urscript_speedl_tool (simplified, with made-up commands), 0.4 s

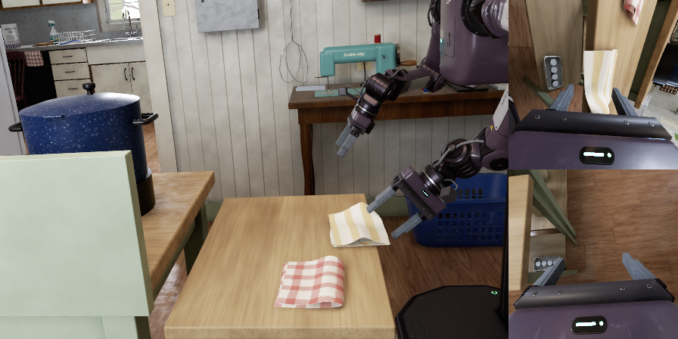R 226 430 1570, -56 83 6, 11 0 99, 110. L 250 477 1110, -76 64 8, -64 -76 7, 72. Camera 1224, -2 29 96, 100 8 0

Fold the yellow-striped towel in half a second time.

right: speedl(in_tool([0.000, 0.000, 0.000, 0.00, 0.00, 0.00]), a=5)
right: rq_move(0)
left: speedl(in_tool([-0.001, -0.042, 0.046, 0.01, 0.01, 0.01]), a=5)
left: rq_move(125)
